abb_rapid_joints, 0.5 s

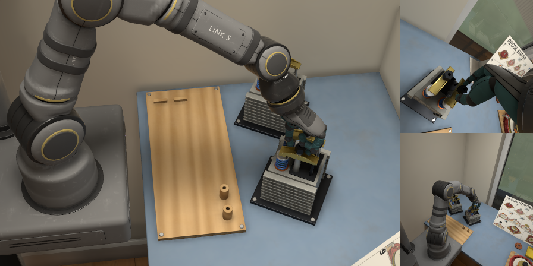R joints -27 18 -24 112 -22 30 55, 503 3 165, -11 6 -99, 84 -53 -13, 13, tips 13 21 105, 13 58 105, 5 36 62. Torso joints 579. Base. Camera 230 -694 1071, 8 64 -77, 99 -12 0
MoveAbsJ [-26.8,17.7,-23.7,112.0,-22.2,30.1,55.2], vmax, fine, tool0;
g_MoveTo 13.3;
Set_thumb [12.8,21.4,104.5];
Set_index [12.6,58.1,105.2];
Set_middle [5.2,36.4,61.7];
Set_torso [579.1];
Set_base [0.0,0.0,0.0];

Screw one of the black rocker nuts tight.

MoveAbsJ [20.1,17.7,15.4,110.8,20.3,27.1,-44.5], vmax, fine, tool0;
g_MoveTo 13.1;
Set_thumb [12.7,21.5,104.5];
Set_index [12.5,57.9,105.1];
Set_middle [5.1,36.8,62.0];
